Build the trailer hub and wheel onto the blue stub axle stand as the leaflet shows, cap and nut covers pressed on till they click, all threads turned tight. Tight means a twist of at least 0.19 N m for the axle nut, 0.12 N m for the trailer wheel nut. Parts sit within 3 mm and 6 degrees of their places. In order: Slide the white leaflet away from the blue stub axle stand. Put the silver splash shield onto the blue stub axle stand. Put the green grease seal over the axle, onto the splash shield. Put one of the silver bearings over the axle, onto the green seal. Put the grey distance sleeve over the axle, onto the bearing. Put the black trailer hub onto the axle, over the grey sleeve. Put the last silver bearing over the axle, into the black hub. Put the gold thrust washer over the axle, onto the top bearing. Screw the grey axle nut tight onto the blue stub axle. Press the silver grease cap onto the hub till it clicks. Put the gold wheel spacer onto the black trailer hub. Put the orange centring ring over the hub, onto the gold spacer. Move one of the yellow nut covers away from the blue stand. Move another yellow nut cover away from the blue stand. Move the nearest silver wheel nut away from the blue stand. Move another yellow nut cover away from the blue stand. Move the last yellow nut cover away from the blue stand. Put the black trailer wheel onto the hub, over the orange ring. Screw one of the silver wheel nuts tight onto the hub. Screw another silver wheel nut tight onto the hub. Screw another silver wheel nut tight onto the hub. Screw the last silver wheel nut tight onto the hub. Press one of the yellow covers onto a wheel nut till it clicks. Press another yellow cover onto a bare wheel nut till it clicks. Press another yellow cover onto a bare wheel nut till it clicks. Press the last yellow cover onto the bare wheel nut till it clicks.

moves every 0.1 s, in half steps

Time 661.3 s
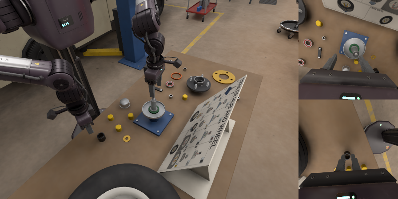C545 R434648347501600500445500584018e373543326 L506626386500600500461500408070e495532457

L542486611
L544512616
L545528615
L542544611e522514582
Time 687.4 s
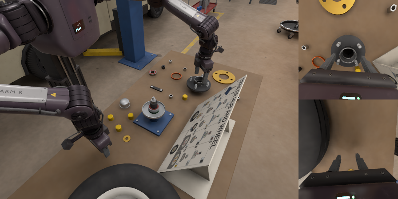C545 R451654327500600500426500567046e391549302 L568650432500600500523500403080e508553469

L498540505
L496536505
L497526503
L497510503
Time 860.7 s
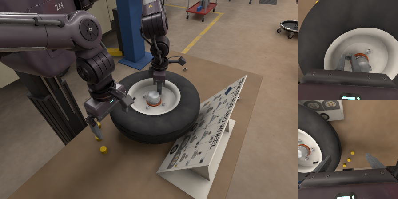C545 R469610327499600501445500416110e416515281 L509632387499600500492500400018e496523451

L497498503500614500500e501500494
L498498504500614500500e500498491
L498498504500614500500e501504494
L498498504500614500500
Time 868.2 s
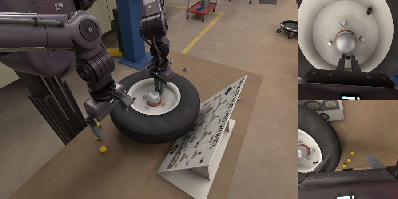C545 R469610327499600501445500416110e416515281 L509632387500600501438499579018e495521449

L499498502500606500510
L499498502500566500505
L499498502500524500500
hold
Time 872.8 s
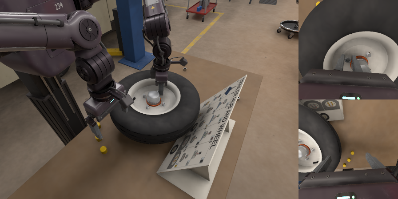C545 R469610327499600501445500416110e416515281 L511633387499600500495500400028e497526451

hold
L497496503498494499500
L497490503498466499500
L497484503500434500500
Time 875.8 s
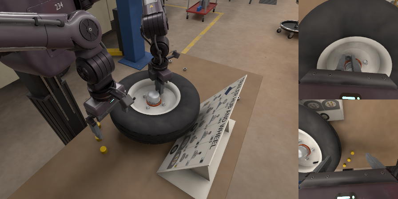C545 R469610327499600501445500416110e416515281 L509632387500600499543499410018e497526452

L497498501500610500500
L497498501500612500500e498492490
L497498501500610500500e503506499
L497498503500610500500
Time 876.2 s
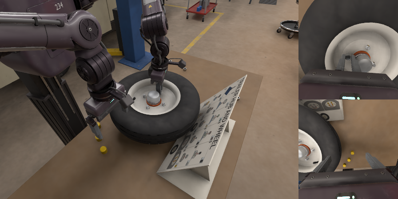C545 R469610327499600501445500416110e416515281 L509632387499600500471499404018e496523450

L497498503500610500500e501502494
L497498503500610500500e502504496
L497498503500610500500e503508497
L497498503500610500500
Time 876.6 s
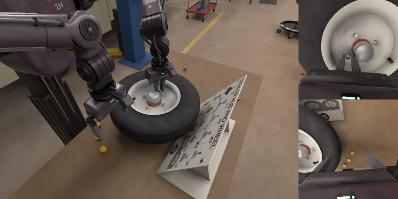C545 R469610327499600501445500416110e416515281 L509632387500600500406500467018e496523450

L498498504499610502500e501502494
L498498504502610501500e501504494
L498498504500610500500e502506496
L499498502500612500500e500500496
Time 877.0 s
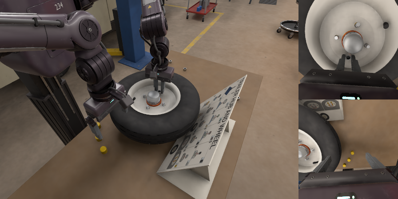C545 R469610327499600501445500416110e416515281 L509632387500600501412500548018e496523449

L499498502500612500500e501502494
L499498502500610500500
L499498502500602500510
L499498502500564500505
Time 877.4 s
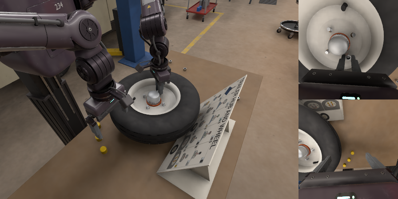C545 R469610327499600501445500416110e416515281 L509632387500600500475500597018e495520448

hold
hold
L498498504500500500500
hold
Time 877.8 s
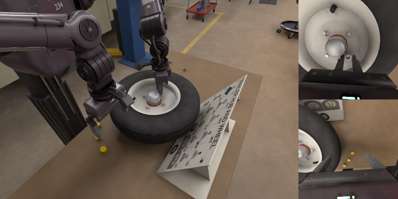C545 R469610327499600501445500416110e417515281 L509632387500600500485500599023e494520448

L497498501500496500500
L497496501500482500500
L497492503500460500500
L500492504500426500500
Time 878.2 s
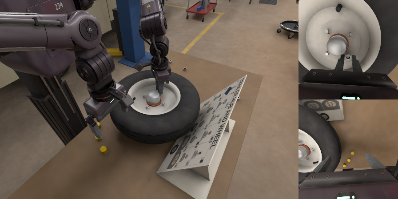C545 R469610327499600501445500416110e417515281 L509631387500600501470499595023e495520449

L502496505500398500500
L500500504500386500500
L498500504500382500500
L497500501500382500500
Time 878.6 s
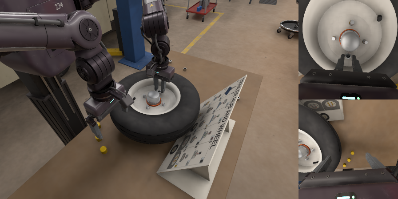C545 R469610327499600501445500416110e416515281 L509631388499600501409499542023e497527453

L497498501500382500500e506526505
L497498501500382500500
L499498502501384498500
L497500501500384500500
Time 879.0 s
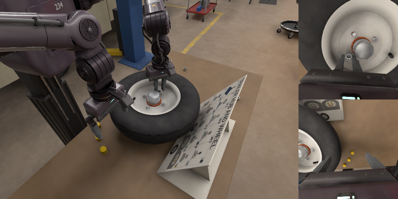C545 R469610327499600501445500416110e416515281 L509631388499600500410499456023e498533455

L497500501500382500500e503518503
L499500502500382500500e500500500
L497498501500382500500
L497498501500382500500e501502498
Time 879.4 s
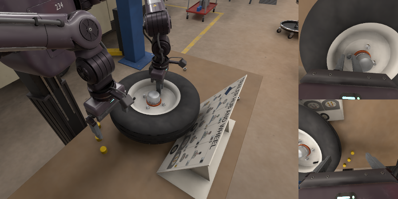C545 R469610327499600501445500416110e416515281 L509631388499600499478499402023e499535457

L499500502500384500500e501502494
L499498502501384498500e500496496
L498500504500382500500e500500496
L500498504500382500500e500500500
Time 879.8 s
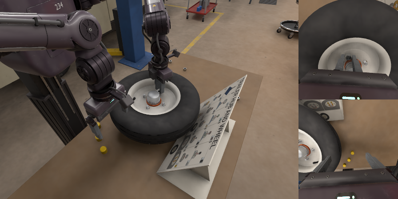C545 R469610327499600501445500416110e416515281 L509631388500600499562499422023e498535457

L499500508500390500500e500500500
L499506508500432500500
L498510504500476500486
L497508501
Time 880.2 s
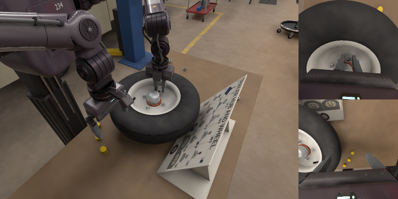C545 R469610327499600501445500416110e416515281 L510632389500600499593499464023e498535457

hold
hold
L499498502
hold
hold
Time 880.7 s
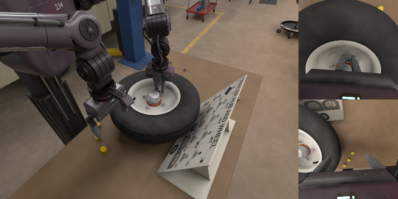C545 R469610327499600501445500416110e416515281 L510633389500600499593499464018e499536457

hold
L500498500500546500500
L503498499500592500500e498480486
L502498496500610500500
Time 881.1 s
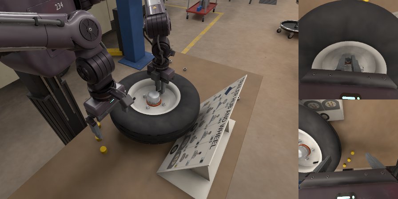C545 R469610327499600501445500416110e416515281 L510633388500600499568499427018e498533456

L502498496500610500500
L500498496500610500500e496476480
L498498495500602500510
L498498499500564500507
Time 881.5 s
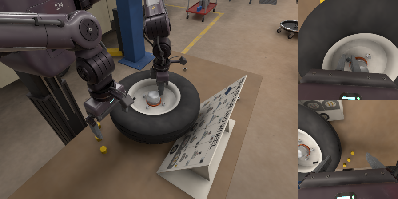C545 R469610327499600501445500416110e416515281 L511633387499600500505500400018e497528452

L497498501
hold
hold
hold
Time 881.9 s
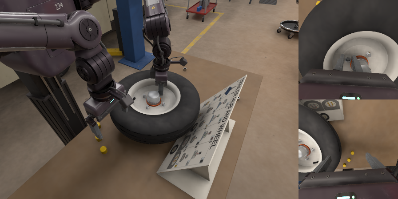C545 R469610327499600501445500416110e416515281 L511633387499600499495499400025e497528452

L499498502500492500500
L498498504500454500500
L497500507500412500500e504518511
L496500509500394500500e505522513
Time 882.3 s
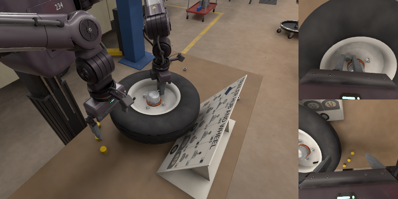C545 R469610327499600501445500416110e416515281 L510633388499600499539500408025e498530454

L497498507501390498500e505524513
L493498506500390500500e505528509
L493500506500390500500e504526511
L492500503500390500500e504522506
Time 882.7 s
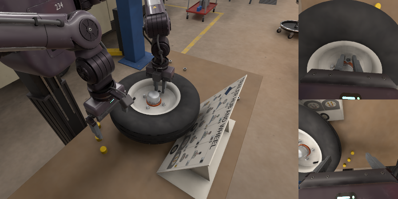C545 R469610327499600501445500416110e416515281 L510633389500600499594500467025e498535457

L492498503500390500500e501504498
L493498501500390500500
L491498500500398500484e501504494
L493498501500436500500e500494496
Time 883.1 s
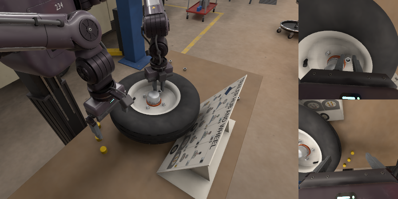C545 R469610327499600501445500416110e416515281 L508633389501600500591500542025e499537457

L497498501500478500500
hold
hold
hold
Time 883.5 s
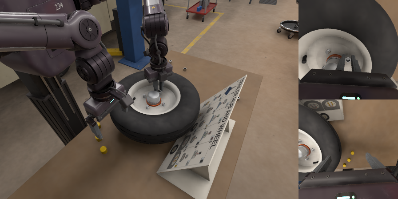C545 R469610327499600501445500416110e416515281 L508632389501600500589500545018e499536457

L499500502500508500500
L501500503500546500500
L504500502500588500500
L504500502500606500500e497478488
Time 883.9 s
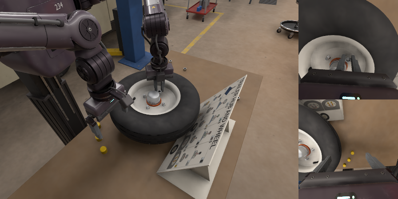C545 R469610327499600501445500416110e416515281 L509632389500600500600500502018e498534457

L504500500500610500500
L503500499500610500500
L503500497498610499500e496478485
L502500496498610499500
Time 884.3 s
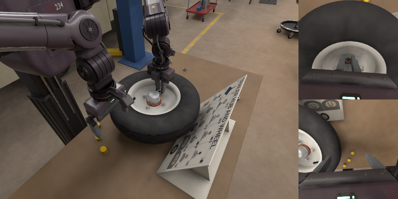C545 R469610327499600501445500416110e417515281 L510633388500600499569500427018e497529454

L500500496500610500500e494474475
L500500496500610500500
L498500495500604500510e498494484
L496500498500564500507
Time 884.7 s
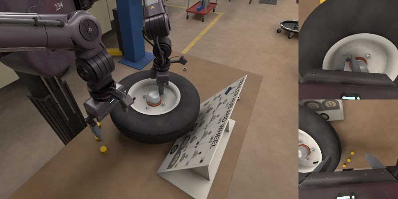C545 R469610327499600501445500416110e416515281 L511633387499600500499500400018e496524450

L497500501498522499500
hold
hold
L497498501
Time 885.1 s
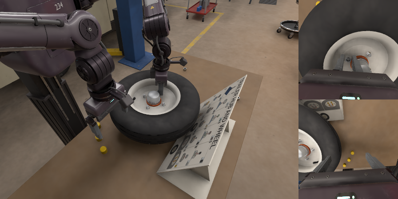C545 R469610327499600501445500416110e416515281 L511633387499600499494499400025e496525451

L497498501500492500500
L498498504500454500500
L499498506500412500500
L499498508500392500500
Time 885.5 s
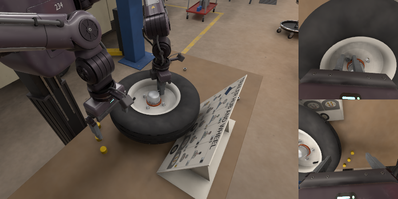C545 R469610327499600501445500416110e416515281 L510633388500600499538499408025e497527453

L496500509500390500500
L492500507500390500500e505524509
L491498505500390500500e504520506
L492498503500390500500e504522506
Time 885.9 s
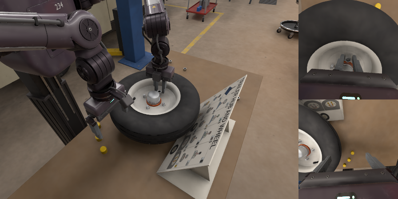C545 R469610327499600501445500416110e416515281 L509632389500600499594499467025e498533456

L492500503500390500500
L493498501500390500500e503516499
L493498501500398500484e501500494
L493498501500436500500
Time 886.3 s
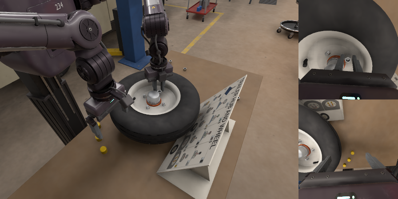C545 R469610327499600501445500416110e416515281 L508632389501600500591499542025e499536457

hold
hold
hold
L499500502500500500500
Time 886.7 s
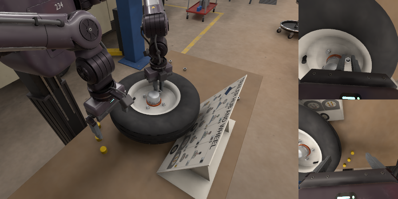C545 R469610327499600501445500416110e416515281 L508632389501600500589499545018e499536457

L499500502500508500500
L502500501500546500500
L504500502500588500500e497478492
L504500502500606500500
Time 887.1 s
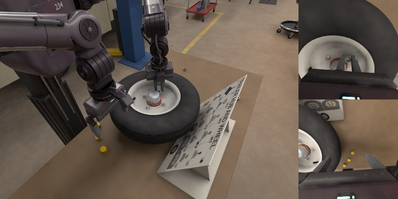C545 R469610327499600501445500416110e417515281 L509633389500600499600500502018e498533456

L503500499500610500500
L503500499500610500500e496476485
L501500498500610500500
L499500497500610500500
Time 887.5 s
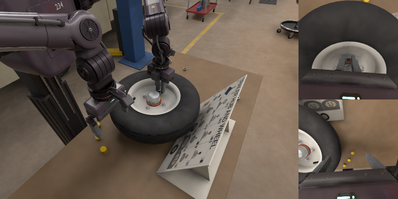C545 R469610327499600501445500416110e417515281 L510633388500600499569500428018e497528454

L497500497500612500500e494476480
L495500496500612500500
L493500497500604500510e499496487
L492500499500564500507
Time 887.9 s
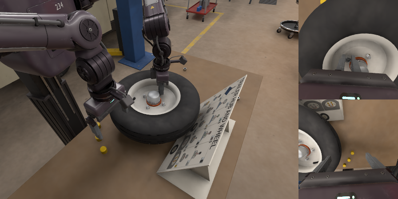C545 R469610327499600501445500416110e416515281 L511633387500600499499499400018e496524450

hold
hold
L497498503499494502500
L497498503499462502500
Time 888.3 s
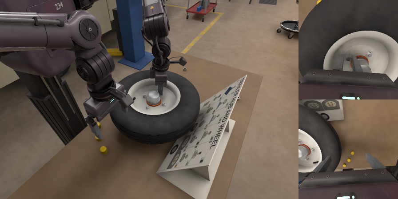C545 R469610327499600501445500416110e416515281 L510633387499600499500499400025e496524451

L498498504500426500500
L499498506500410500500
L499498506500408500500
L498498505500408500500e504518511
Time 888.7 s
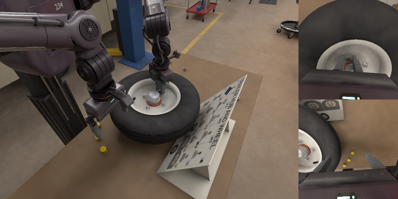C545 R469610327499600501445500416110e416515281 L510633388500600499562500422025e498530454

L496498505501414498484
L497498503501448498500
L497500503500482500500
hold
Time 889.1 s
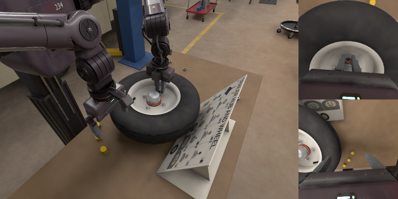C545 R469610327499600501445500416110e416515281 L510632389500600499584499446018e498532456

hold
hold
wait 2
L497500503500516500500
L497500503500530500500
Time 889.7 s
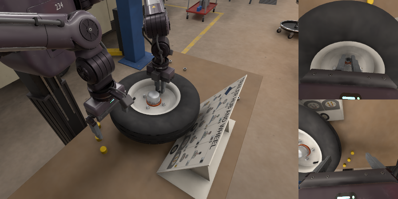C545 R469610327499600501445500416110e416515281 L510632389500600499580499439018e498531456

L495500502500522500500
hold
hold
L495500502500540500500
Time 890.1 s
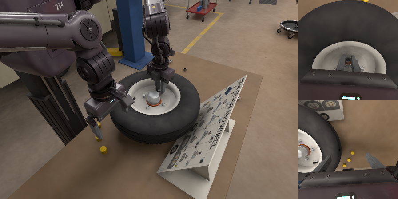C545 R469610327499600501445500416110e416515281 L510632388500600499573499432018e498531455

L497500501500574500500e497482488
L496498500500554500500
L495498502500520500500
hold
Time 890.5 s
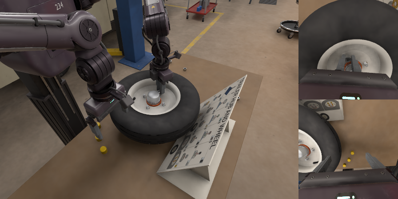C545 R469610327499600501445500416110e416515281 L510632388500600499549499413018e497528454

hold
L495498502499540502500
L496498500500574500500
L495498502502556501500
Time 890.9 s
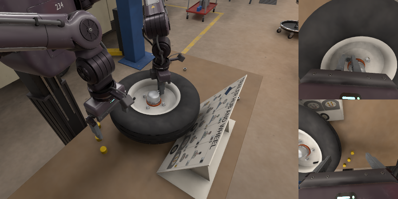C545 R469610327499600501445500416110e416515281 L511632388500600499520499402019e497527453

hold
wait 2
L492500503499504502510
L492500503499504502504
hold
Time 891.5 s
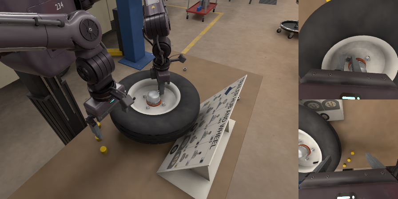C545 R469610327499600501445500416110e416515281 L511632387500600499516499401019e497526452

hold
hold
hold
hold
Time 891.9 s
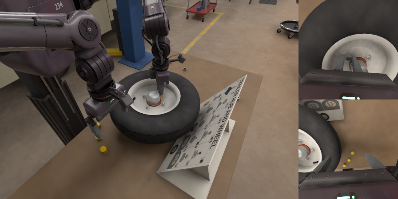C545 R469610327499600501445500416110e416515281 L510633388499600499515499401023e497527452

hold
hold
R484494493 L498472504
R465492480 L498446504500500500503
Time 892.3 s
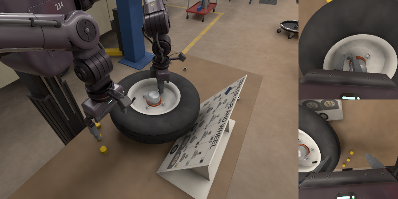C545 R467609325499600501445500416110e415515281 L510629388499600499515499401023e496526453

R444500464 L501432507500496500500e486462511
R427512452 L505432518500492500507
R427520452 L519444546501486498500
R439526459 L536462576500482500509
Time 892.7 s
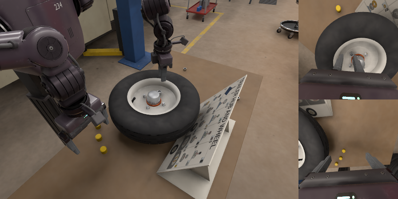C545 R454612317499600501445501416110e399522273 L512617392500600499521499402030e493518460

R461526476 L549478597500478500500
R480520491 L553490605500476500503
R492512499 L555502611500476500500e480506563
R496504500 L554508608500476500503
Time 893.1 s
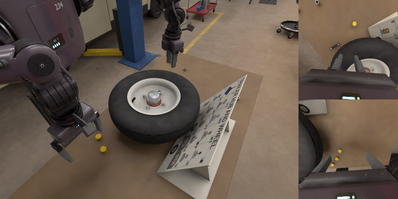C545 R449617313499600501445500416110e392527271 L525615418500600499540499408039e489519476

L552512604500476500500
L549518605500476500500
L550526604503476499500e491536540
L550532604503476499500
